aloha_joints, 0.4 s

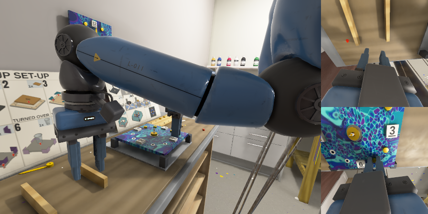R joints -32 -4 105 0 -101 24, 362 -43 921, 1 0 -100, 13 -99 0, 12. L joints 15 -3 110 0 -107 -34, 396 303 949, 0 0 -100, -32 -95 0, 34. Torso joints 817. Base. Camera 141 466 1136, 49 -85 -21, -86 -51 5
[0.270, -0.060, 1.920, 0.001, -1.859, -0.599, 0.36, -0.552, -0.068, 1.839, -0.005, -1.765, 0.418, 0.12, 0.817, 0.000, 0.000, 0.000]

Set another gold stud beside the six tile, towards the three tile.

[0.269, -0.053, 1.914, 0.001, -1.863, -0.598, 0.36, -0.550, -0.066, 1.810, -0.002, -1.743, 0.415, 0.00, 0.816, 0.000, 0.000, 0.000]
